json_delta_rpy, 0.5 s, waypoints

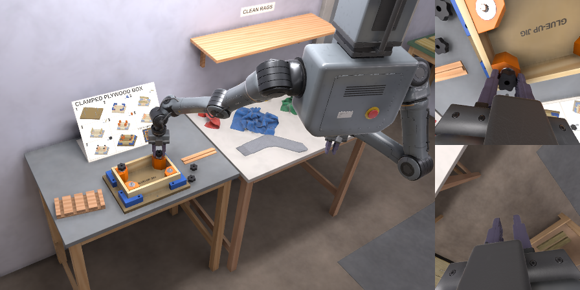R 231 -180 228, 0 0 -100, -23 -97 0, 22. L 438 570 111, 0 0 -100, 9 100 0, 33. Base. Camera -1039 721 1420, 74 -21 -64, -21 -97 8

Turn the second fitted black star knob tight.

{"right": {"position": {"x": 0.3, "y": 0.1, "z": -0.4}}, "left": {"position": {"x": 0.0, "y": 0.1, "z": 0.0}, "rotation": {"roll": 0.0, "pitch": 0.0, "yaw": -67.8}, "grip": 0.25}, "base": {"forward": 0.1, "left": 0.2, "turn_left": 0.0}}
